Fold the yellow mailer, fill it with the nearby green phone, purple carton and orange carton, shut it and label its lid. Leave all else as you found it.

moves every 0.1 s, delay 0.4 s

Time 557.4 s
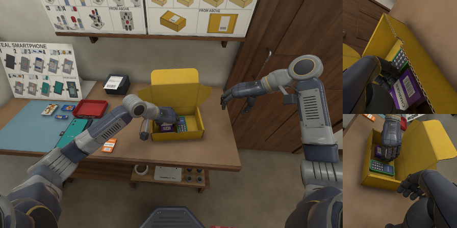C550 R561605344495600502407494535060t515509624i521584626m504584625r487585622l472587609e603601278 L494641350497594534400500492050t514489624i521424625m504424625r487426621l472427609e411608286 E500550

Lt500504500i500496500m500496500r500495500l500495500
Lt500504500i500492500m500492500r500490500l501489500
L500499499t500501500r500491500
hold
Lm500498500
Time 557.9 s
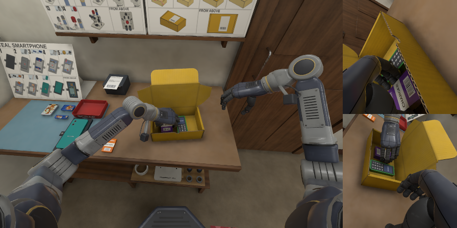C550 R561605344495600502407494535060t515509624i521584626m504584625r487585622l472587609e603601278 L494641350497594534400500492056t514492624i521421625m504421626r487423621l472424609e411609286 E500550

Lt501499500m500498500l500498500
Lm500499500
Lm500499500l500498500
hold
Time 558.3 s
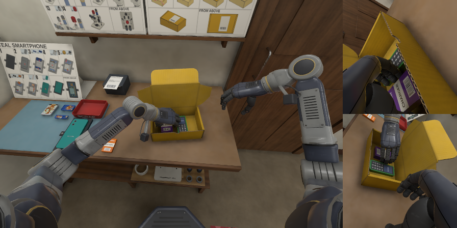C550 R561605344495600502407494535060t515509624i521584626m504584625r487585622l472587609e603601278 L494641350497594534400500492065t514494624i521414625m504414625r487413621l473414609e411609286 E500550

hold
L500476499
L499453497t500502500i500497500m500496500r500497500l500498499
L494450489m500497500
L486458481e486484503
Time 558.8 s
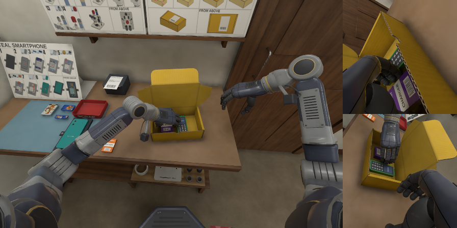C550 R561605344495600502407494535060t515509624i521584626m504584625r487585622l472587609e603601278 L494641350497594534400500492065t515494624i521414625m504413625r487413621l473411609e411609286 E500550

L473470477498501500500
L462482477496502500500l499496499
L453491480494504500500
L448497483493505500500
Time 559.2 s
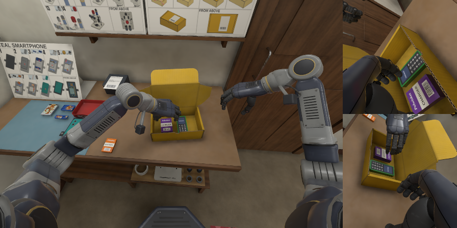C550 R561605344495600502407494535060t515509624i521584626m504584625r487585622l472587609e603601277 L491621346497594534400500492069t515495624i521411625m504410625r487410621l473412610e407601290 E500550

L447499485492505500500e479499473
L447500486492505501500e481496475
L446500486492505501500e483495477
L446499486492504500500e485495479
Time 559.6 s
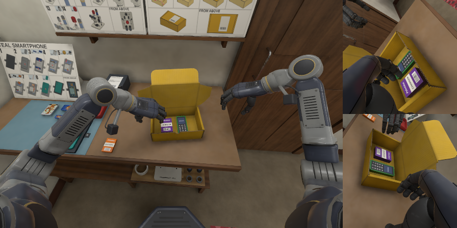C550 R561605344495600502407494535060t515509624i521584626m504584625r487585622l472587609e603601278 L472616337499596528400500498070t515495624i521411625m504410625r487410621l472409609e397602279 E500550

L446499486492504500500e487494481
L449502486493505501500e489493484
L459512489494504501500e493498486
L470520492495503500500e495499487
